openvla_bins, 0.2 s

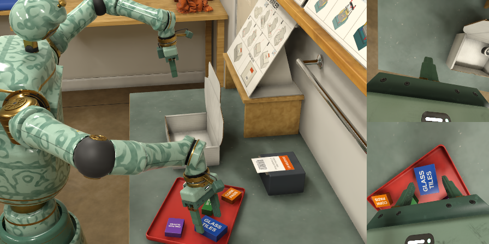R 68 268 1325, 23 91 35, -62 41 -67, 69. L -34 -182 1832, 17 85 50, 14 48 -86, 0. Base. Camera 933, -3 -87 -50

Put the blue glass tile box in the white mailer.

131 139 132 128 128 128 161 128 128 128 128 128 128 0 128 128 128
